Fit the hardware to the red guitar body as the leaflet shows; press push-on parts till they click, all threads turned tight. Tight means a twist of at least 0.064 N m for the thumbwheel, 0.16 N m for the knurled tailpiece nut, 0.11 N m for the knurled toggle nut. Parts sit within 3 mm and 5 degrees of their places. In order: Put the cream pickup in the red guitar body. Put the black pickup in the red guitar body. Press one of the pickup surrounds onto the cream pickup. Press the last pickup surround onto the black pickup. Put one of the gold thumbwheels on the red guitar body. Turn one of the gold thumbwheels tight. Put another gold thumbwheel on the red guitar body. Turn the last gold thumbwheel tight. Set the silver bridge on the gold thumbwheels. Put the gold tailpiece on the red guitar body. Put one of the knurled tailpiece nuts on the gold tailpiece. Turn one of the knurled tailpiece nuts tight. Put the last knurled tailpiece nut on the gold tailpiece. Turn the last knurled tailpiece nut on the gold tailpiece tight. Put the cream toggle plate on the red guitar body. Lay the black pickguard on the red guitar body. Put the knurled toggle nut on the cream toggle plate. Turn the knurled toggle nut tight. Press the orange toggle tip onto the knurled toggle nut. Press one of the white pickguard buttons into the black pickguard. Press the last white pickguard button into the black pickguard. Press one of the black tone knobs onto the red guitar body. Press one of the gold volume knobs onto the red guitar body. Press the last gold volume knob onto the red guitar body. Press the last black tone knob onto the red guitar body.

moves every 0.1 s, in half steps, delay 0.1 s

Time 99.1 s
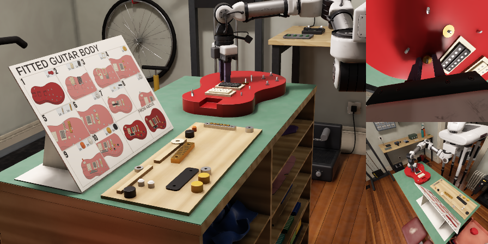C519 R532602648500600501551501414026e623545641

R500498500500394500500
R500500500500392500500
R500500500500392500500
R500500500500392500500
R500500500500392500500
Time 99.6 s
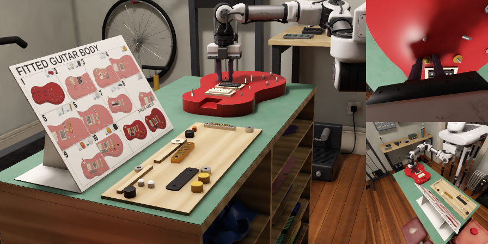C519 R532602648500600500600500494026e623552644

R500502500500392500500
R500500500500394500500e498530508
R500500500500394500500
R500500500500392500500
R500500500500392500500
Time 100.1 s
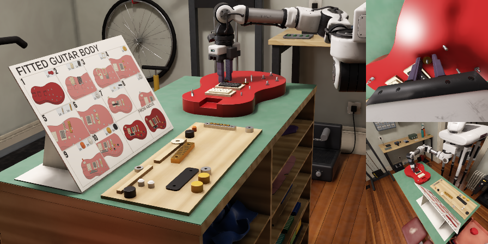C519 R532602648500600500568500574026e622558645

R500500500500392500500e502504501
R500500500500392500500e504490498
R500498500500392500500
R500500500500394500500
R500500500499394502500e500500500
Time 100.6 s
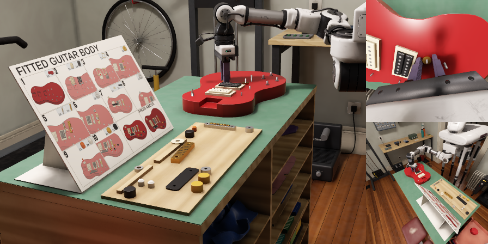C519 R532602648500600501476499597026e622559646

R500500500500392500500e504488498
R500498500500392500500
R498500499500392500500
R500502500500392500500e500500500
R500500500500392500500e502486497
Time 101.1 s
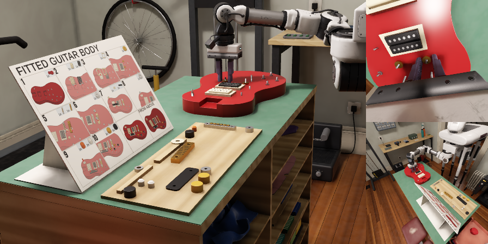C519 R532602648499600501406499534026e622561646

R500498500500394500500
R500500500500394500500
R500500500500392500500e500500500
R500500500500392500500e504488498
R500500500500396500500
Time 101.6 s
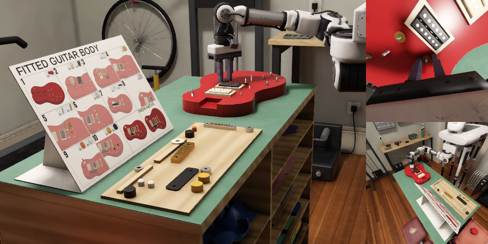C519 R532602648499600501420500440026e622560646

R500500500500414500500
R500500500500438500500
R500500500501468498500
R500500500
hold
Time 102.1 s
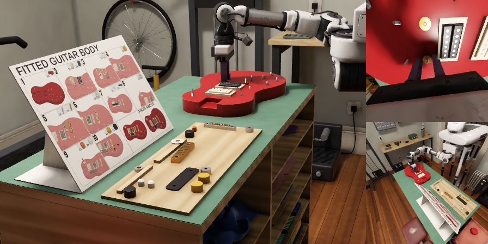C519 R532602648499600500474500403026e621561646

R500500500500500500486
hold
hold
hold
hold
hold
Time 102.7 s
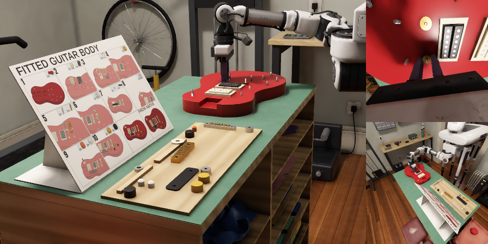C519 R532602648500600501475501403021e621561646

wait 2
R500500500500544500500
R500500500500588500500
R500500500500606500500
R500500500500606500500
R501500498500608500500
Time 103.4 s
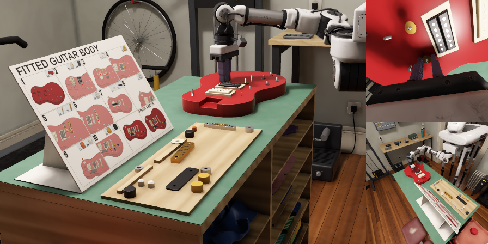C519 R532602648500600501431500427021e622558646

R501500498500608500500
R499500497500606500500e505468491
R498500499500606500500
R498500499500608500500
R498500499500608500500
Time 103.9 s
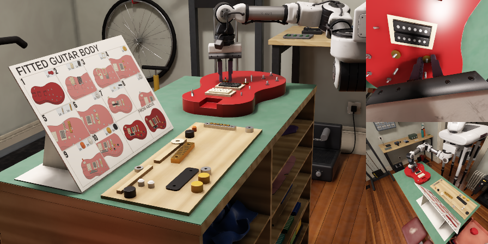C519 R533602648500600501401500517021e623551644

R498500499500608500500
R497500498500608500500e499494497
R497500498500608500500e500502500
R496500500499606502500e500500500
R496500500501606503500e501506503
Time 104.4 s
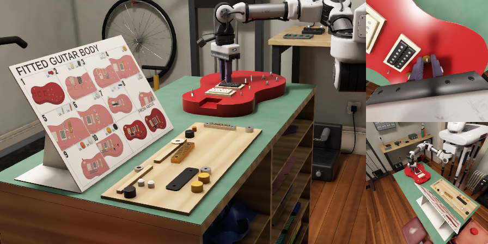C519 R533602648500600501460500592020e623547642

R496500500502608501500
R496500500500608500500e497502501
R499500502500608500490e499506502
R499500502500608500500
R499500502500608500500e501506503
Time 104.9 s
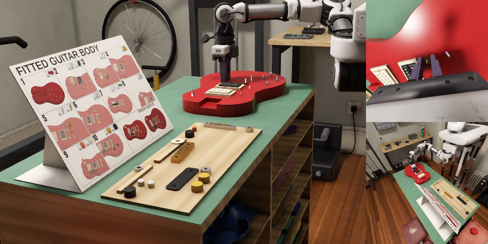C519 R532602647500600500562500579020e623546642

R497500501502606501500
R497500501502606501500e502492497
R497500501500608500500e499506502
R499500502500608500500
R499500502500608500500e501496498
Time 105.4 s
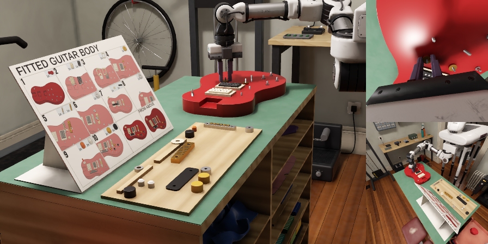C519 R532602648500600501600500502019e623547642

R497500501502608501500e501508503
R497500501502608501500
R497500501500604500500
R499500502500584500500
R499500502500560500510
